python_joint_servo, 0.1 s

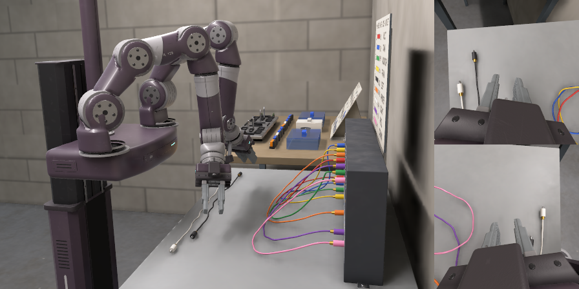R joints -39 36 30 110 118 -48 -12, 341 -149 91, 18 -69 -70, -94 -32 8, 29. L joints -1 26 38 125 63 -48 10, 338 334 103, 24 66 -71, 94 -35 0, 29. Torso joints 780. Base. Camera 667 -1245 510, -27 94 -21, 96 26 -3
right.servo_j([-0.679, 0.626, 0.527, 1.911, 2.062, -0.831, -0.208])
right.gripper.move(0.029)
left.servo_j([-0.009, 0.452, 0.657, 2.176, 1.101, -0.835, 0.181])
left.gripper.move(0.029)
torso.move(0.780)
base.move(0.000, 0.000, 0.000)

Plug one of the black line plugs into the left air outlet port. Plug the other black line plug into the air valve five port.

right.servo_j([-0.751, 0.660, 0.512, 1.893, 2.252, -0.840, -0.152])
left.servo_j([0.173, 0.481, 0.708, 2.146, 1.020, -0.874, 0.230])
